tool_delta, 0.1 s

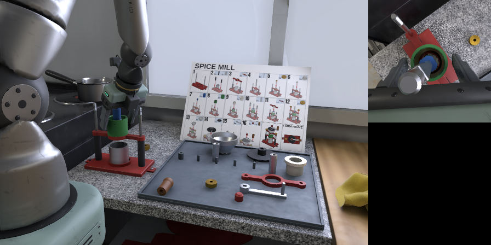R -185 275 869, -31 89 33, 73 1 68, 78. Camera 414, 0 30 95, 100 -1 0

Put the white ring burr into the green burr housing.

R503500494500500500500
